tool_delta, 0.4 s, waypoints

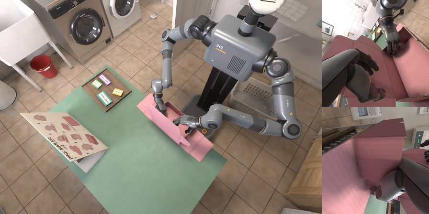R -39 1102 447, -48 69 -54, 74 -1 -67, 0, tips 14 39 122, 24 52 125, 6 53 124, -13 53 120. L 111 947 311, -27 93 -26, 84 10 -53, 46, tips 17 -15 123, 26 -78 125, 6 -78 124, -15 -78 121. Base. Camera 1124, -1 91 42, 100 1 0

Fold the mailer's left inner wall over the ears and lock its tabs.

R509499507500498499500t506527488i499482492m500494497r500498499 L544583512520518500501t500500500i500500500m500500500r500500500 B500500500
